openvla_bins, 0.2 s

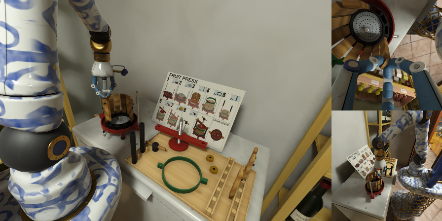R -266 -65 674, -11 88 46, -59 31 -75, 6, tips 0 -15 146, 6 6 143, -6 6 143. Base. Camera 514, 5 -86 -50

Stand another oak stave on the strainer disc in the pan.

128 135 132 128 128 128 0 128 128 128 128 128 128 128 128 128 128 128 128
